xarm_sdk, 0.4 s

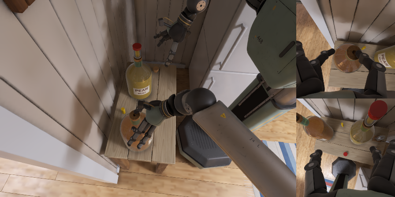R 488 -137 407, 47 11 -88, 10 -99 -7, 126, tips 0 -74 145, 23 103 129, 0 72 147, -23 103 129. L 634 150 331, 70 -14 -70, -17 -98 2, 54, tips 0 36 145, 23 -102 129, 0 -36 147, -23 -103 129. Base. Camera 612 402 888, -5 -53 -85, -100 10 0
right.set_servo_cartesian([487.9, -136.5, 406.7, -175.2, -28.5, 3.3])
right.set_gripper_position(850)
right.move_thumb(0.0, -73.6, 145.3)
right.move_index(23.0, 102.9, 128.9)
right.move_middle(0.0, 72.0, 146.9)
right.move_ring(-23.0, 102.9, 128.9)
left.set_servo_cartesian([634.1, 149.6, 330.9, 178.1, -45.4, -8.6])
left.set_gripper_position(363)
left.move_thumb(0.0, 35.7, 144.5)
left.move_index(23.0, -102.4, 129.1)
left.move_middle(0.0, -35.9, 146.8)
left.move_ring(-23.0, -102.6, 128.9)
base.move(0.0, 0.0, 0.0)

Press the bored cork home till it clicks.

right.set_servo_cartesian([501.6, -153.5, 386.7, -175.5, -29.3, 1.5])
right.set_gripper_position(662)
right.move_thumb(0.0, -59.1, 145.4)
right.move_index(23.0, 103.1, 129.2)
right.move_middle(0.0, 54.7, 147.1)
right.move_ring(-23.0, 103.1, 129.2)
left.set_servo_cartesian([632.9, 157.0, 363.1, 180.7, -45.0, -10.5])
left.set_gripper_position(412)
left.move_thumb(0.0, 40.8, 145.7)
left.move_index(23.0, -102.1, 129.4)
left.move_middle(0.0, -38.4, 146.4)
left.move_ring(-23.0, -101.9, 128.9)
base.move(0.2, 0.0, 0.0)
